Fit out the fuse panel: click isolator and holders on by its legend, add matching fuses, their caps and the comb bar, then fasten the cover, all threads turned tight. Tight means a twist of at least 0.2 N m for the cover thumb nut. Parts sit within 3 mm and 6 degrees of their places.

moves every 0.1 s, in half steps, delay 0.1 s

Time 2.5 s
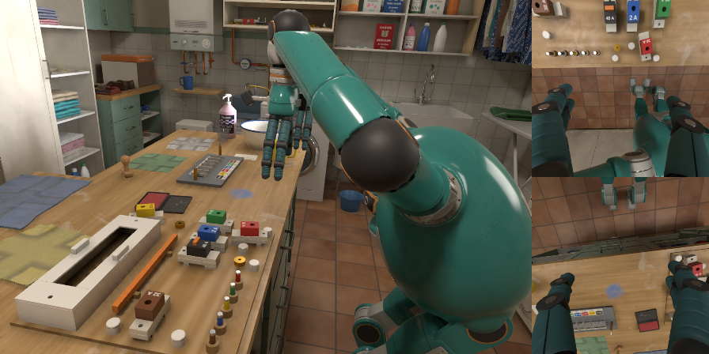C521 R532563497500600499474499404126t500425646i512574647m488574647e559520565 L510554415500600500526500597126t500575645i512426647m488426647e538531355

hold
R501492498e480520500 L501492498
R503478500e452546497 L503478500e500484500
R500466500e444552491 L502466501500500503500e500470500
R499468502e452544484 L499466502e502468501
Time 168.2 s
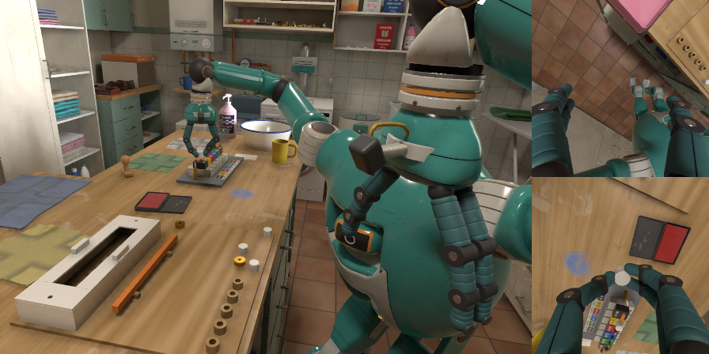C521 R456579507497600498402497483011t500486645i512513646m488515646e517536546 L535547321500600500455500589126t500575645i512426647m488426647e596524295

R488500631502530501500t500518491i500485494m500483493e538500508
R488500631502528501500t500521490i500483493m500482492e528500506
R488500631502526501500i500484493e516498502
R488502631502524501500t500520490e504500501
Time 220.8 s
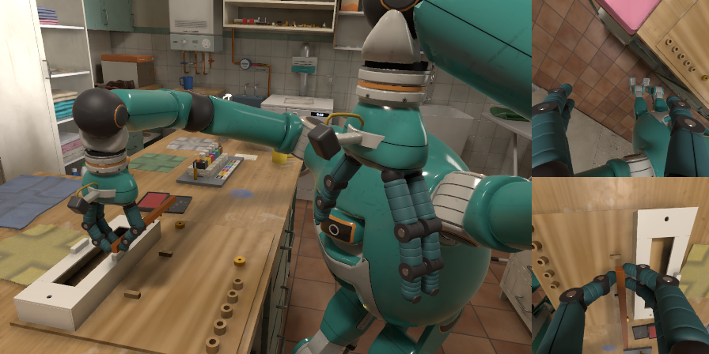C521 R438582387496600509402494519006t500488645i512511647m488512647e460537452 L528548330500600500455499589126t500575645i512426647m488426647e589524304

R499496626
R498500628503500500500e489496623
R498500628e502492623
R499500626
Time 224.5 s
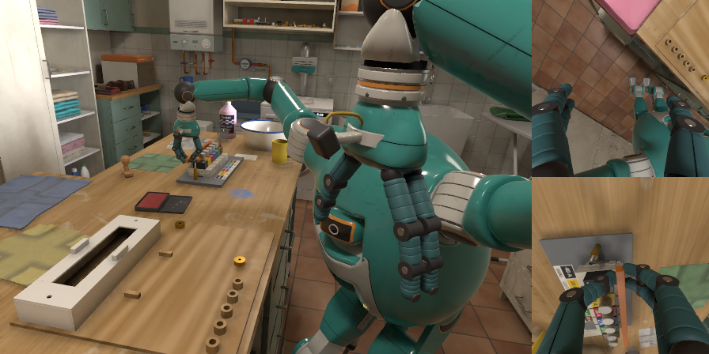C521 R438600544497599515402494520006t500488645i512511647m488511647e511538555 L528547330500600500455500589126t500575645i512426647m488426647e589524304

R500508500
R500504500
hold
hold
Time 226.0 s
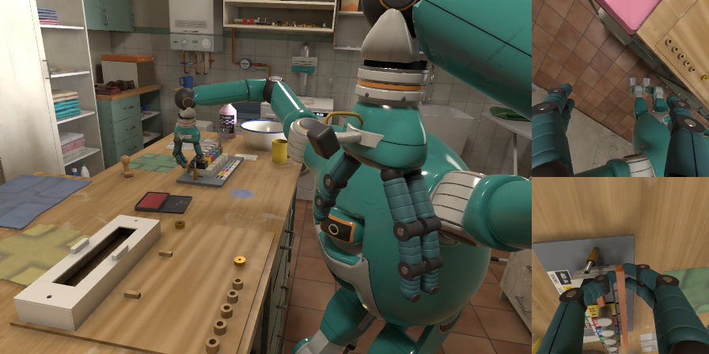C521 R438604544497599515402493520006t500488645i512511647m488511647e511538555 L528547330500600500455500589126t500575645i512426647m488426647e589524304

hold
hold
R500500500
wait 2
Rt500511495i500491496m500490495
Rt500499500i500499500m500499500
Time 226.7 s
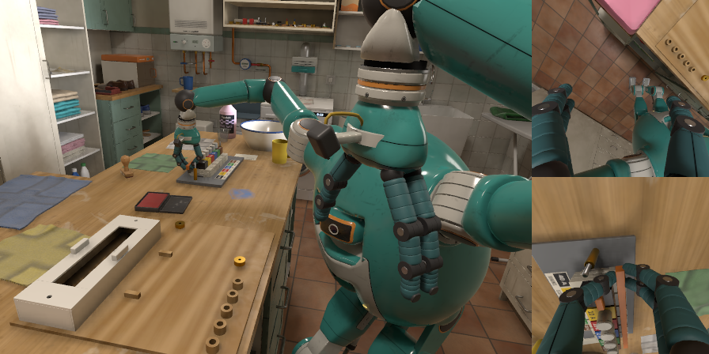C521 R438605544497599515402493520006t500488645i512511647m488511647e511538555 L528547330500600500455500589126t500575645i512426647m488426647e589524304

Rt500499500i500501500m500502500
Rt500498500i500503500m500503500
Rt500497500i500504500m500504500
Rt500493500i500509500m500507500
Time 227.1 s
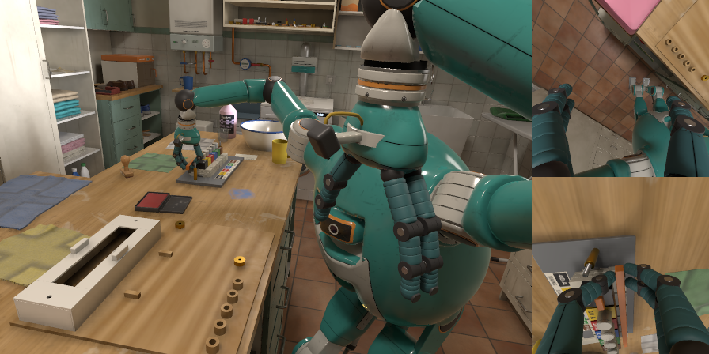C521 R438605544497599515402493520011t500485646i512513647m488513647e511538555 L528547330500600500455500589126t500575645i512426647m488426647e589524304

Rt500484500i500516500m500515500
Rt500478500i500522500m500521500
Rt500474500i500525500m500526500
Rt500474500i500527500m500527500
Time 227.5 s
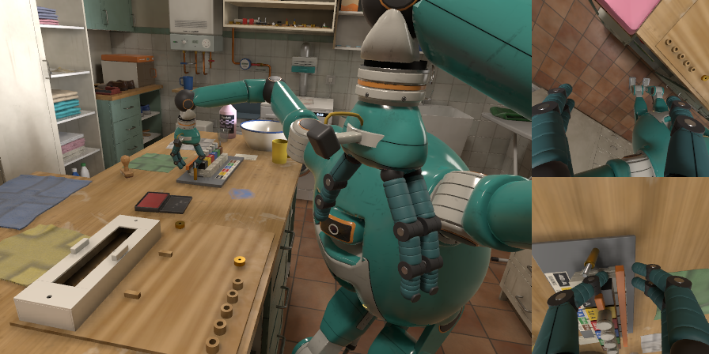C521 R438605544497599516402493520040t500471646i512528647m488527647e511538555 L528547330500600500455500589126t500575645i512426647m488426647e589524304

Rt500472499i500527499m500528499
Rt500473499i500525499m500525499
Rt500482500i500520499m500520499
hold
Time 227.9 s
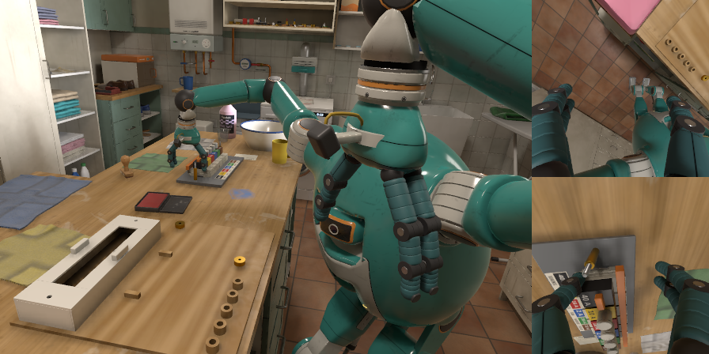C521 R438605544497599516402493520107t500436646i512560647m488561647e511538555 L528547330500600500455500589126t500575645i512426647m488426647e589524304

Rt500497500
Rt500498499
hold
Rt500499500
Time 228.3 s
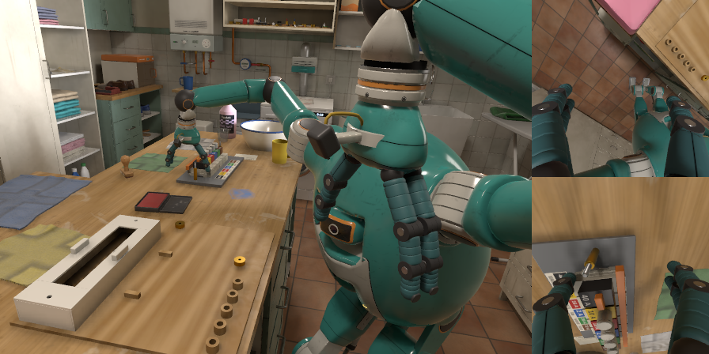C521 R438605544497599516402493520126t500427646i512572646m488572646e510538555 L528547330500600500455500589126t500575645i512426647m488426647e589524304

hold
hold
R500498500
R500494500
R500478500
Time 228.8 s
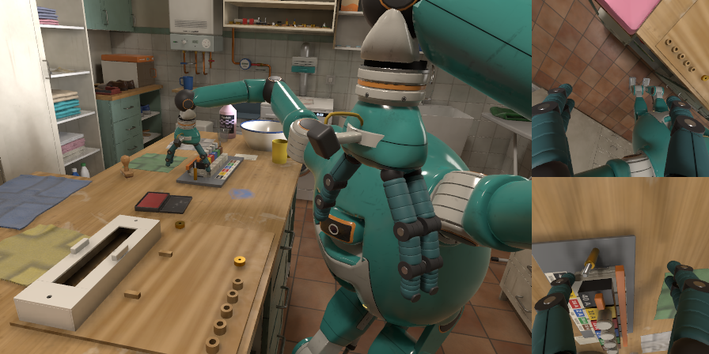C521 R438605544497599516402493520126t500426646i512572646m488572646e511538555 L528547330500600500455500589126t500575645i512426647m488426647e589524304

R501450498
R498422489
R496402472498500499500e485502497
R493408442e467504491
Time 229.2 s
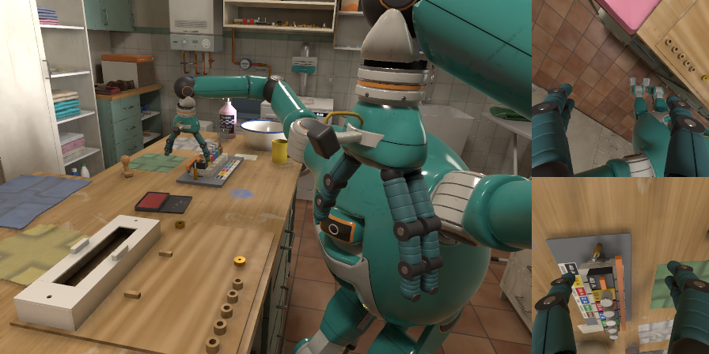C521 R438592543496599515402493520126t500426646i512572646m488572646e511538555 L528547330500600500455500589126t500575645i512426647m488426647e589524304

R488432412498500499500
R486464391497500498500
R483486381
R483498378496498499500
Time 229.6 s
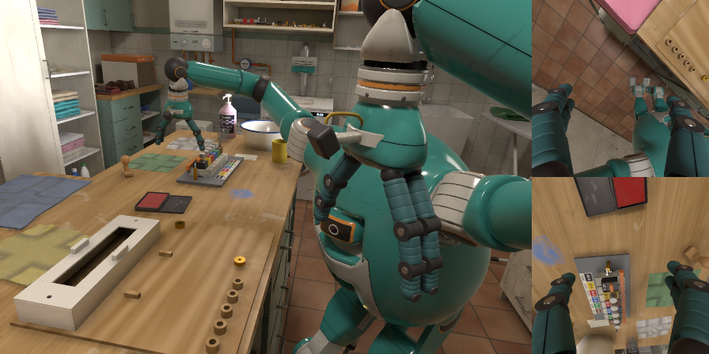C521 R435580523497599513402494520126t500426646i512572646m488572646e502538552 L528547330500600500455500589126t500575645i512426647m488426647e589524304

R484500377496498499500
R484500377496498499500
R484502377494500498500
R483502378494500498500
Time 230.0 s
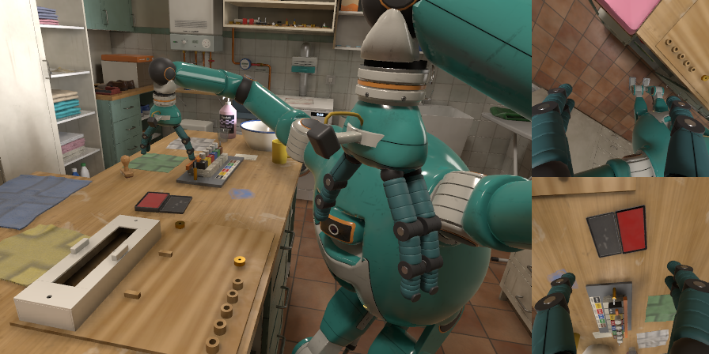C521 R432579497498599511402495519126t500426646i512572646m488572646e486537543 L528547330500600500455500589126t500575645i512426647m488426647e589524304

R483500378496498499500e433496433
R484500377494498501500e437492427
R486500378494498501500
R484502379494498498500
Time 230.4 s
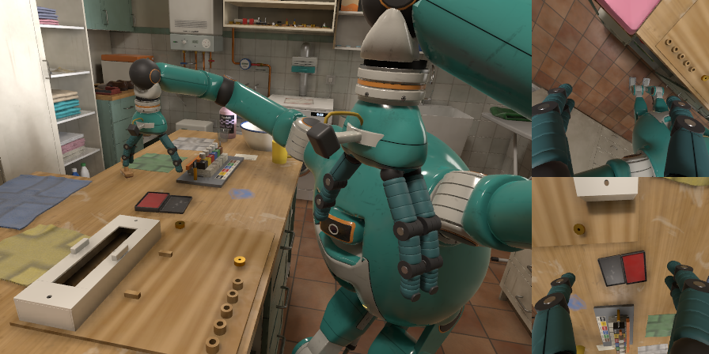C521 R429580470498600507402497519126t500426646i512572646m488572646e471537528 L528547330500600500455500589126t500575645i512426647m488426647e589524304

R483500378
R484500377496500499500
R486500378494498501500
R484500379494498501500e470498396
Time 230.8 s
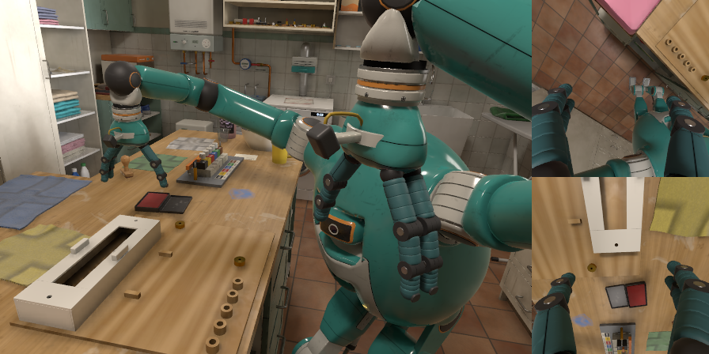C521 R425580444500600504402499518126t500426646i512572646m488572646e460537508 L528547330500600500455500589126t500575645i512426647m488426647e589524304

R484502379496500499500e479496393
R484510379496500499500
R485524382
R488542402497498500500
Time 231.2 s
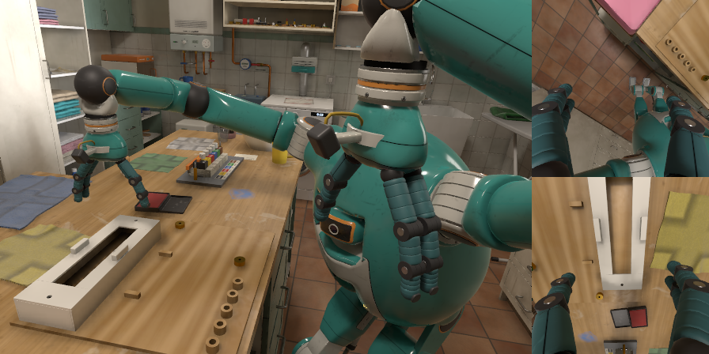C521 R422581418501600502402500517126t500426646i512572646m488572646e455538484 L528547330500600500455500589126t500575645i512426647m488426647e589524304

R492560430
R494564461
R497556483
R498538496
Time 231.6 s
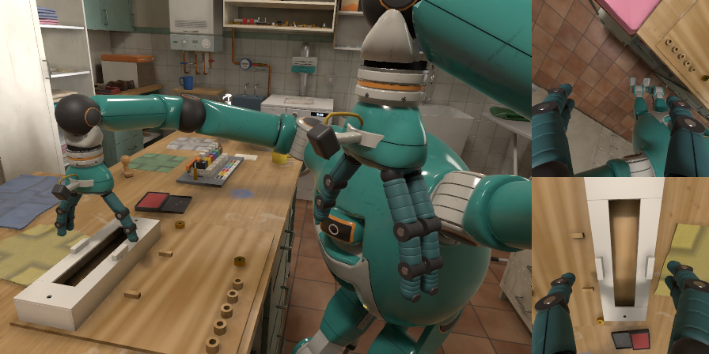C521 R420593404501600501401501517126t500426646i512572646m488572646e454544469 L528547330500600500455500589126t500575645i512426647m488426647e589524304

R501520498
hold
hold
hold
hold
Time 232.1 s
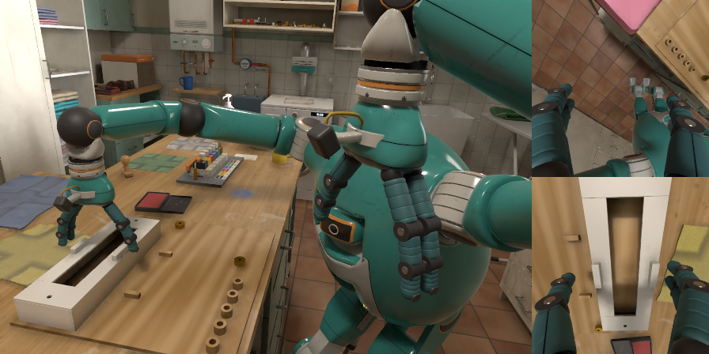C521 R420597404500600501401500517126t500426646i512572646m488572646e454546469 L528547330500600500455500589126t500575645i512426647m488426647e589524304

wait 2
R494508508499504502500
R489514515499506502500e498498513
R491518513
R495518506498502499500
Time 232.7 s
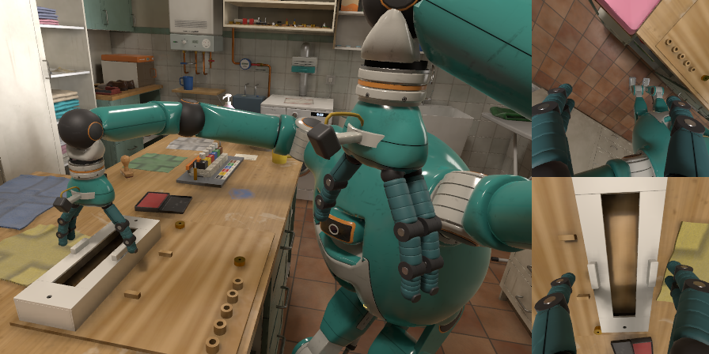C521 R419598405500600500402500519126t500426646i512572646m488572646e453546471 L528547330500600500455500589126t500575645i512426647m488426647e589524304

R498526503
R499530502
R500528500
R500518500
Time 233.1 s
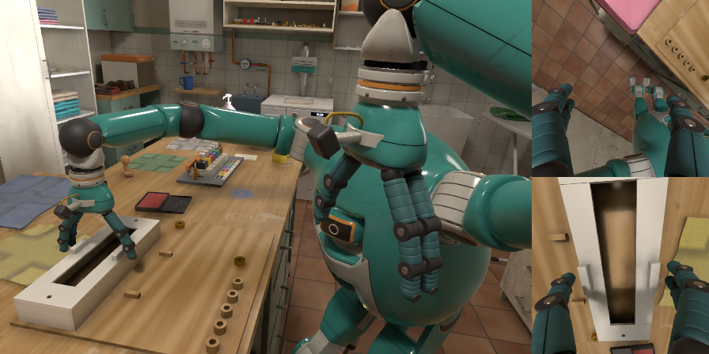C521 R418603406500600500402500520126t500426646i512572646m488572646e453549472 L528547330500600500455500589126t500575645i512426647m488426647e589524304

R500510500
hold
hold
hold
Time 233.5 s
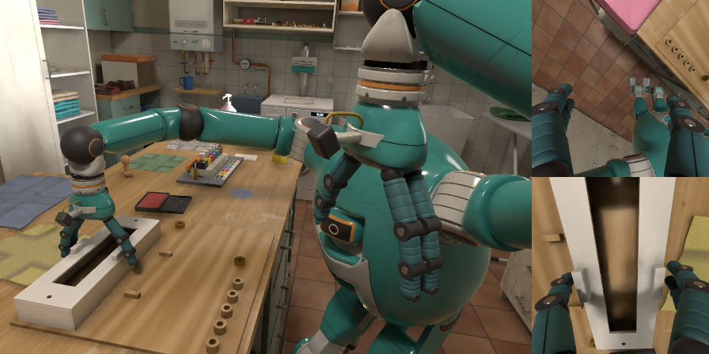C521 R418606406500600499402500520126t500426646i512572646m488572646e453550472 L528547330500600500455500589126t500575645i512426647m488426647e589524304

Rt500505500i500494500m500494500
hold
Ri500495500m500495500
Rt500503500i500495500m500495500
Rt500503500i500495500m500495500
Rt500503500i500495500m500495500
Rt500503500i500495500m500495500
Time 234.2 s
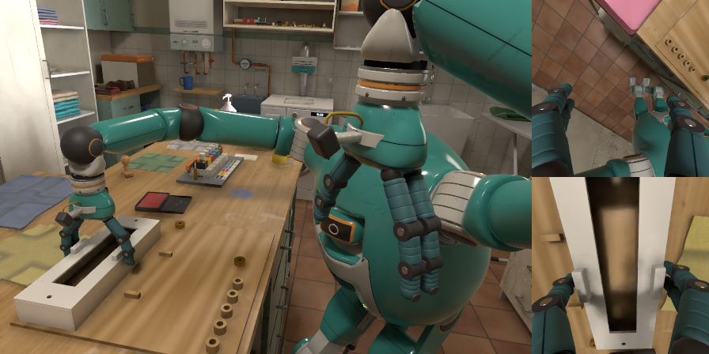C521 R418606406500600499402500520113t500433646i512563647m488563647e453550472 L528547330500600500455500589126t500575645i512426647m488426647e589524304

Rt500503500i500495500m500495500
Rt500501500i500499500m500499500
Rt500509502i500494501m500494501
Rt500520503i500486502m500486502
Rt500528502i500480501m500480501
Ri500480501m500480501
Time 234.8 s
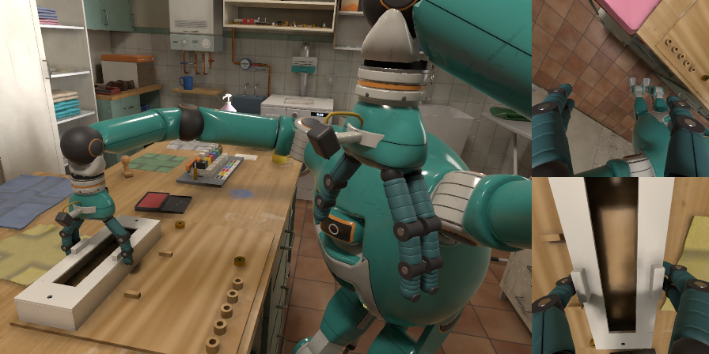C521 R419606406500600499402500520105t500437646i512559647m488559647e453550472 L528547330500600500455500589126t500575645i512426647m488426647e589524304

Rt500528501i500478501m500478501
Rm500477501
Ri500477501
hold
R500482500
R500452500
R501418508
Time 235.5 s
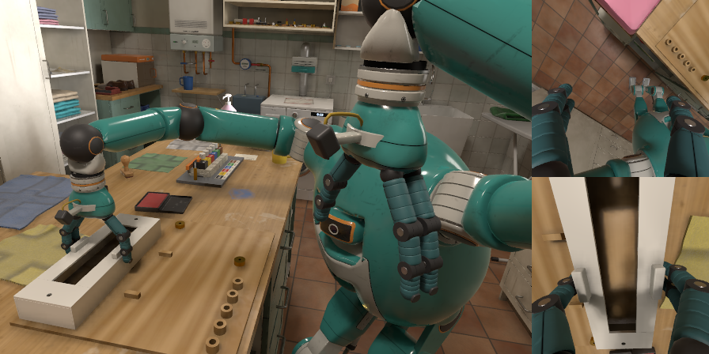C521 R418603406500600500402500520104t500438646i512559647m488559647e453550472 L528548330500600500455500589126t500575645i512426647m488426647e589524304

R505394524
R512396551e508446540
R517422585
R521456610
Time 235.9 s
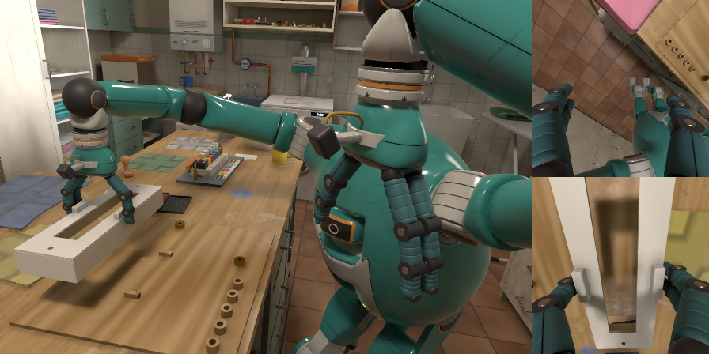C521 R420583414500600499402500520104t500438646i512559647m488559647e454540476 L528547330500600500455500589126t500575645i512426647m488426647e589523304

R524484622
R525494625
R526498626
R526500626e545494610
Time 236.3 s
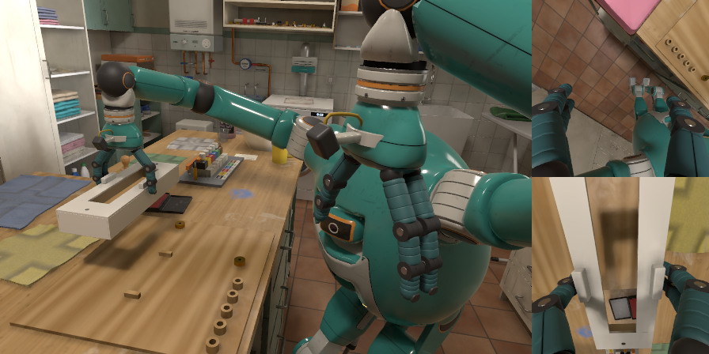C521 R425579440500600499402500520104t500438646i512559647m488559647e457538501 L528548330500600500455500589126t500575645i512426647m488426647e589523304

R526500626
R525500625
R525498625
R526498626
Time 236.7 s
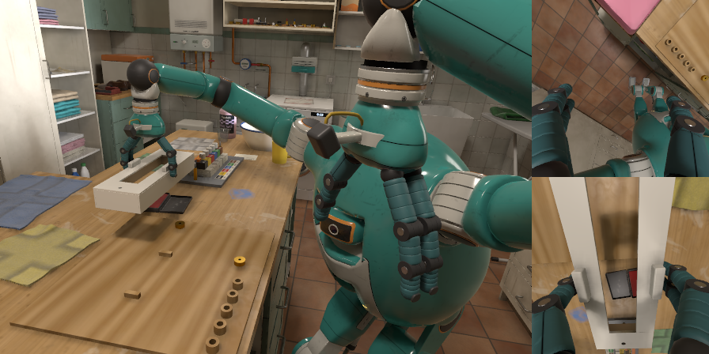C521 R431580467500600499402500520104t500438646i512559647m488559647e469538525 L528547330500600500455499589126t500575645i512426647m488426647e589524304

R526498626
R525498625
R526500623
R526500623
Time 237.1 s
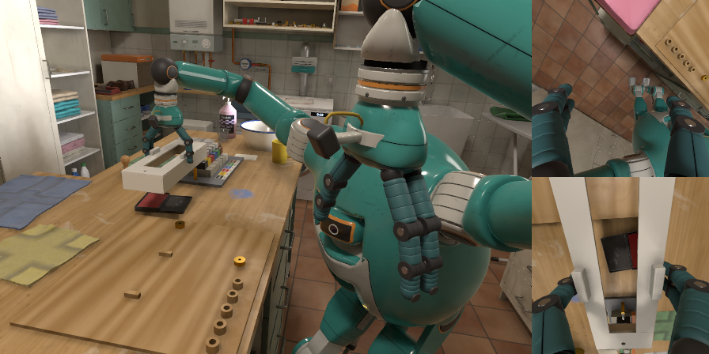C521 R436579494500600499402500520104t500438646i512559647m488559647e486537543 L528547330500600500455499589126t500575645i512426647m488426647e589524304

R525498625e584500544
R526498626e577506537
R526498626e573506529
R525500625e566504521
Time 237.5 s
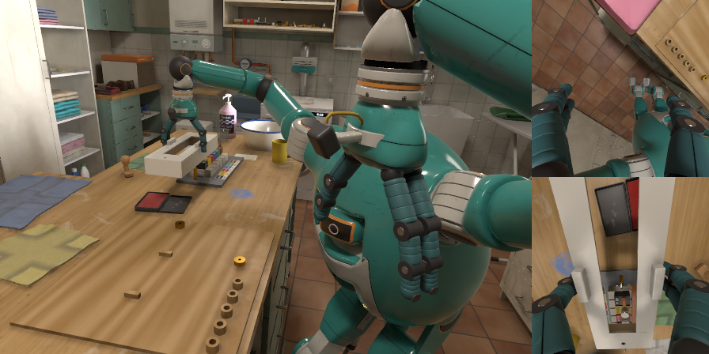C521 R442580521500600499402500520104t500438646i512559647m488559647e504537553 L528547330500600500455500589126t500575645i512426647m488426647e589524304

R525498625e560504517
R528498625e552504513
R528500625e543504509
R525502615e532504506
